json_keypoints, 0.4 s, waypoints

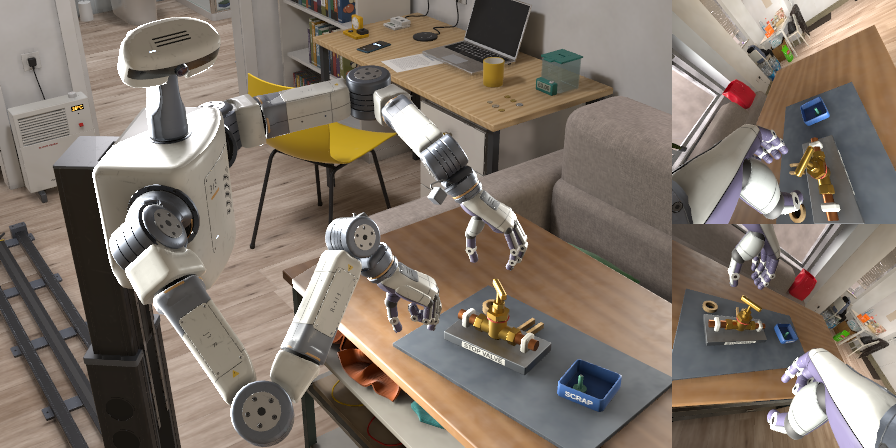R 502 -138 181, 0 0 -100, 99 16 0, 28, tips 15 17 124, 15 76 126, 6 43 74, -10 40 66, -22 39 59. L 640 63 197, 0 0 -100, -97 26 -1, 55, tips 16 -11 124, 21 -82 125, 4 -82 125, -12 -82 122, -28 -85 109. Base. Camera 584 -1467 1148, -14 86 -49, 99 13 -4
{"right": {"points": [502.3, -138.9, 301.2, 478.8, -142.3, 181.2, 525.7, -134.6, 181.2], "thumb": [14.7, 17.2, 124.1], "index": [14.8, 76.4, 125.6], "middle": [6.4, 43.1, 74.4], "ring": [-9.6, 40.5, 65.8], "little": [-21.6, 39.3, 59.4]}, "left": {"points": [639.7, 63.5, 317.1, 603.8, 72.9, 196.9, 676.7, 53.5, 197.3], "thumb": [15.6, -11.4, 123.9], "index": [21.0, -81.8, 125.0], "middle": [3.8, -81.9, 125.3], "ring": [-12.4, -82.1, 121.7], "little": [-27.5, -85.1, 108.9]}, "base": [0.0, 0.0, 0.000]}

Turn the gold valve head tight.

{"right": {"points": [502.5, -137.3, 301.3, 479.1, -140.9, 181.3, 525.9, -133.2, 181.3], "thumb": [14.8, 17.3, 124.8], "middle": [6.4, 43.3, 74.0], "ring": [-10.0, 40.5, 65.5], "little": [-21.0, 39.3, 59.3]}, "left": {"points": [591.6, 125.5, 345.0, 554.2, 132.8, 225.0, 629.0, 118.7, 225.0], "thumb": [15.6, -11.0, 123.9], "index": [20.9, -81.9, 125.0], "middle": [3.8, -82.2, 125.3], "ring": [-12.4, -82.6, 121.8], "little": [-27.3, -85.1, 108.7]}, "base": [-0.5, 0.5, 0.001]}
